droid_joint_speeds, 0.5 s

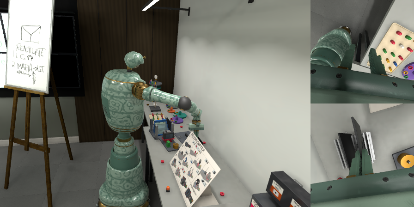R joints 90 59 -116 91 102 -85 -8, 437 -435 133, -9 -24 -97, -94 35 0, 3. L joints 13 66 -18 126 107 -121 -18, 334 357 197, -1 0 -100, 98 -18 -1, 32. Torso joints 383. Base. Camera -553 -1434 919, 48 81 -35, 87 -50 4

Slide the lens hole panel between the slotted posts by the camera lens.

[0.36, 0.03, 0.00, 0.35, 0.43, -0.49, 0.72, 1.00, 0.00, 0.00, 0.00, 0.00, 0.00, 0.00, 0.00, 0.71, 0.000, 0.000, 0.000, 0.000]
